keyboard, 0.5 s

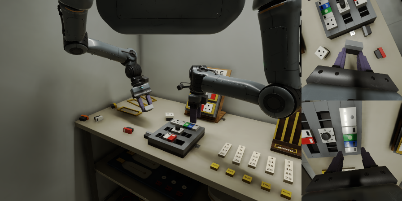R 205 400 837, 1 100 4, 48 -4 87, 55. L -20 400 947, 35 86 -38, -89 18 -41, 35. Base. Camera 500, 0 35 94, 100 1 0

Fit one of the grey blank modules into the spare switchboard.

R> a40 r57 w30 i9 q34 l2 z5 L> d45 r15 s12 k7 q34 l14 x10
